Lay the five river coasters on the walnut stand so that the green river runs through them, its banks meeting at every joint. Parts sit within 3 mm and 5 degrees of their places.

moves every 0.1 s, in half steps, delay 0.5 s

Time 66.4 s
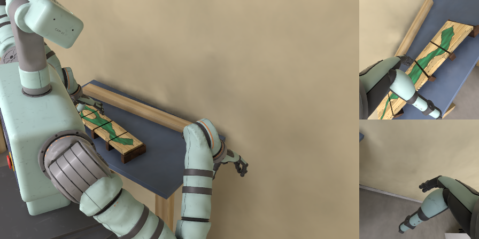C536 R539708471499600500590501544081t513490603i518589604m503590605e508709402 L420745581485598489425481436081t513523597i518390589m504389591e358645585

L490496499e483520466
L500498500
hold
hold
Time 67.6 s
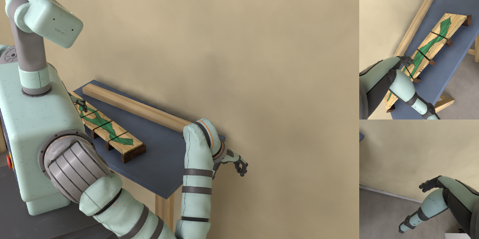C536 R538708471500600500590500544081t513490603i518589604m503590605e509709402 L405742580485598489425482436081t513531589i518390589m504389591e328666554

hold
hold
hold
hold
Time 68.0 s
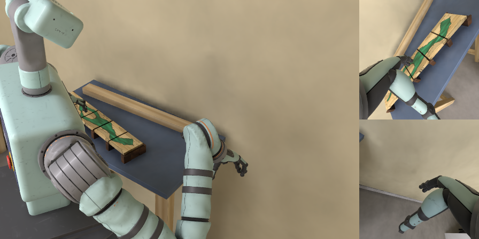C536 R538708471500600500590500544081t513490603i518589604m503590605e508709402 L405742580485598489425482436081t513531589i518390589m504389591e328666554

hold
hold
hold
hold
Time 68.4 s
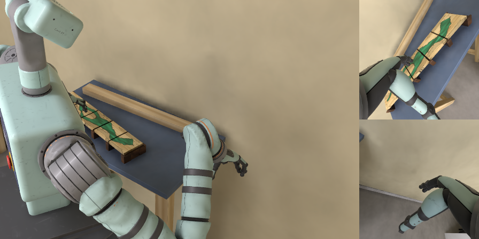C536 R538708471500600500590500544081t513490603i518589604m503590605e508709402 L405742580485598489425482436081t513531589i518390589m504389591e328665554

done
